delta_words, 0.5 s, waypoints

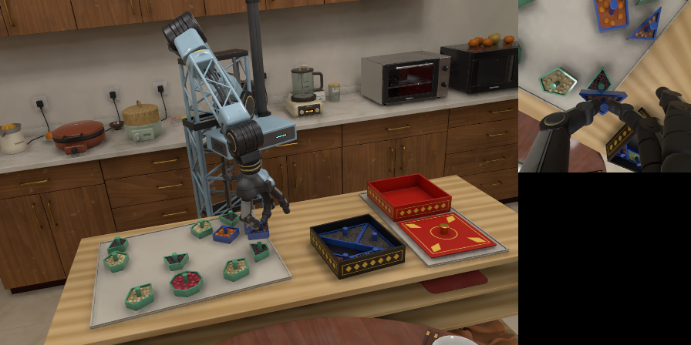R -54 651 1155, 7 100 7, 64 -9 77, 9, tips 0 -18 176, 30 95 176, 0 14 178, -30 95 176. Base. Camera 782, -3 39 92, 100 9 0

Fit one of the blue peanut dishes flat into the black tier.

R right 114 down 1 away 9 ccw 34 close 9t500508497i500500500m500489495r500500500
